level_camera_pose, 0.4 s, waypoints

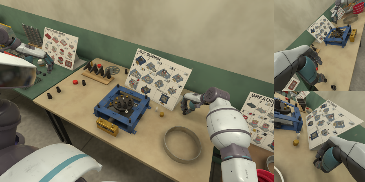R 357 700 609, 0 100 0, -33 0 94, 9, tips 22 43 153, 33 73 155, 8 71 154. L -512 529 714, -1 100 0, -89 0 -46, 36, tips 21 -30 153, 34 -86 155, 9 -86 155. Base. Camera 768, 4 68 74, 100 -6 0
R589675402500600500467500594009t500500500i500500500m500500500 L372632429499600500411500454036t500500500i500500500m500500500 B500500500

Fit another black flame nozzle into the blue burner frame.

R555655407500600500438500578000t500514496i499491497m500495498 L372632429500600500411500454037t500501500
